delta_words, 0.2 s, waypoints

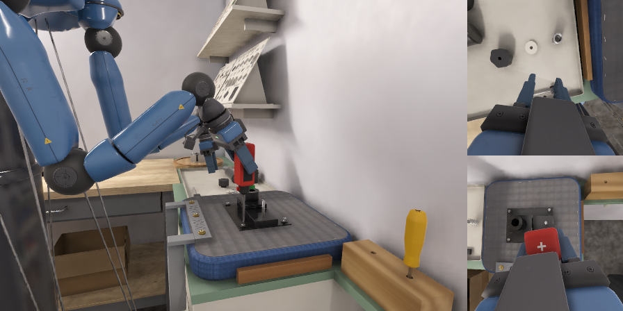R 33 141 663, 50 83 23, 42 0 -91, 46. L -85 250 1089, 21 98 -3, -17 0 -99, 39. Base. Camera 368, 0 17 98, 100 -1 0

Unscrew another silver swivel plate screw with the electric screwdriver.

R down 9 tipleft 1 close 10 L right 2 down 1 tipaway 0 B500500500
